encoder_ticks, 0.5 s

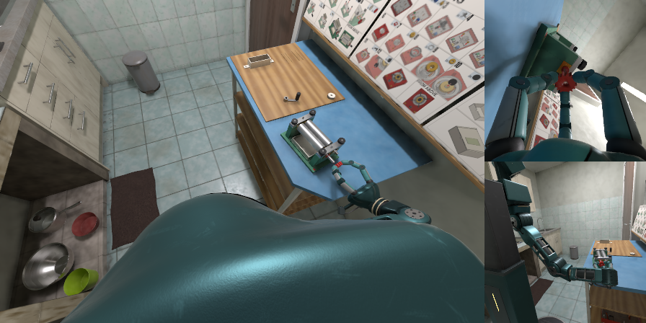R joints 98 34 64 51 -107 -99, 240 -443 80, 98 19 0, -2 7 100, 28, tips 0 -22 151, 20 12 151, -20 11 151. Torso joints 595. Base. Camera 91 -22 651, 45 -16 -88, -34 -94 0
3164,2440,2771,2627,831,923,28,0,-22,151,20,12,151,-20,11,151,595,0,0,2048

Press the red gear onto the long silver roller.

3159,2431,2788,2624,832,936,14,0,-8,145,4,0,142,-4,-1,142,595,0,0,2048
